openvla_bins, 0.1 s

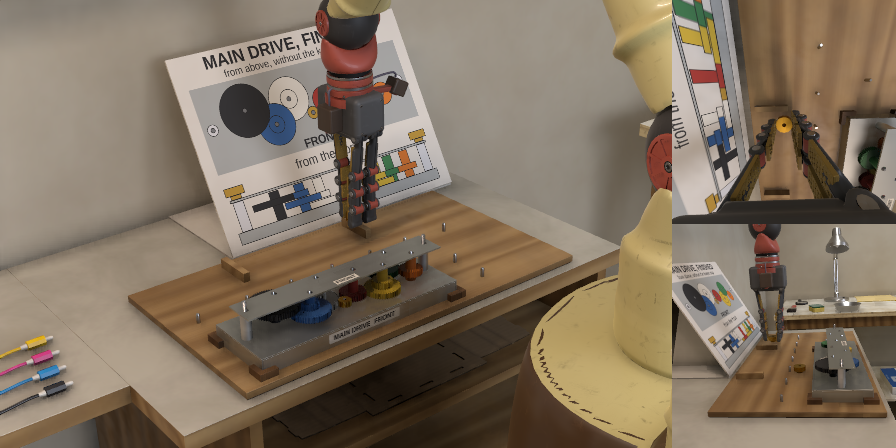R 26 -24 1611, 4 90 44, 60 33 -73, 23. Camera 732, -3 -90 -43

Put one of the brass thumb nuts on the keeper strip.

133 119 115 128 114 121 0
